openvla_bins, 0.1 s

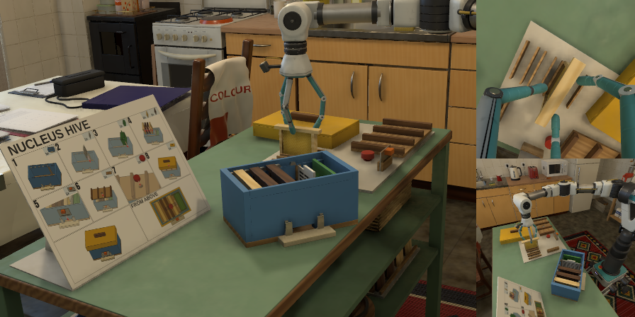R 159 -83 1774, 5 94 34, 53 -31 79, 64, tips 0 -23 199, 40 23 200, -40 23 200. Base. Camera 631, -5 -94 -34

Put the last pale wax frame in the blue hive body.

128 128 128 128 128 128 58 128 128 128 128 128 128 128 128 128 128 128 128
